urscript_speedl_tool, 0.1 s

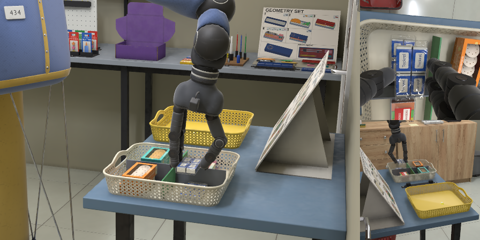R 24 435 1295, -18 98 5, -95 -19 24, 43, tips 0 -46 177, 15 19 190, -15 19 191. Base. Camera 532, 1 26 96, 100 -2 0

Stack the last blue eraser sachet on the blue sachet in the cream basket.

speedl(in_tool([0.007, -0.021, 0.043, 0.03, -0.05, 0.03]), a=5)
rq_move(190)
set_thumb([0.000, 0.000, 0.000])
set_index([0.000, 0.000, 0.000])
set_middle([0.000, 0.000, 0.000])
set_base([0.000, 0.000, 0.00])
